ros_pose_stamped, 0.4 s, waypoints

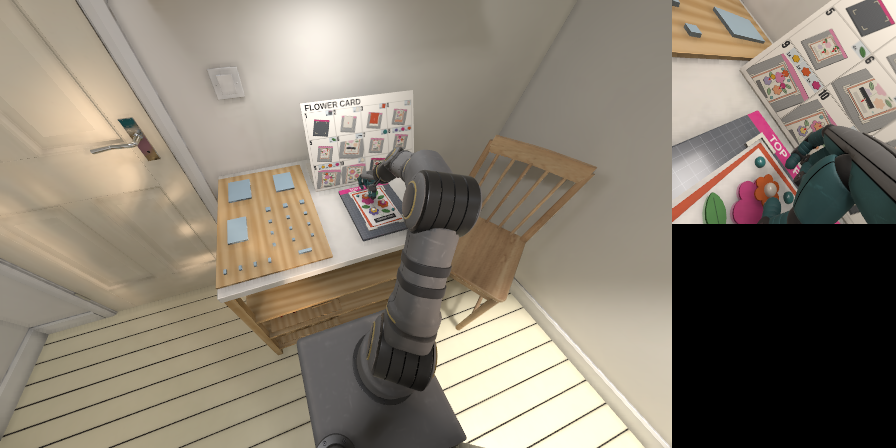R 551 -152 34, 0 0 -100, 98 20 0, 21, tips 14 16 91, 14 63 92, 6 36 62. Base. Head -18 50. Camera 13 135 578, 61 -20 -77, -31 -95 0
pose: {position: {x: 0.5512, y: -0.1524, z: 0.0344}, orientation: {x: -0.633, y: -0.774, z: 0.001, w: 0.000}}
gripper: {position: 0.0214}
thumb: {thumb_x: 0.0136, thumb_y: 0.0157, thumb_z: 0.0906}
index: {index_x: 0.0135, index_y: 0.0630, index_z: 0.0918}
middle: {middle_x: 0.0056, middle_y: 0.0365, middle_z: 0.0617}
base: {forward: 0.0000, left: 0.0000, turn_left: 0.000}
head: {pan: -0.313, tilt: 0.873}

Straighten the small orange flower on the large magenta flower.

pose: {position: {x: 0.5510, y: -0.1525, z: 0.0189}, orientation: {x: -0.657, y: -0.754, z: 0.004, w: -0.001}}
gripper: {position: 0.0216}
thumb: {thumb_x: 0.0135, thumb_y: 0.0161, thumb_z: 0.0906}
index: {index_x: 0.0135, index_y: 0.0626, index_z: 0.0917}
middle: {middle_x: 0.0056, middle_y: 0.0365, middle_z: 0.0619}
head: {pan: -0.311, tilt: 0.873}
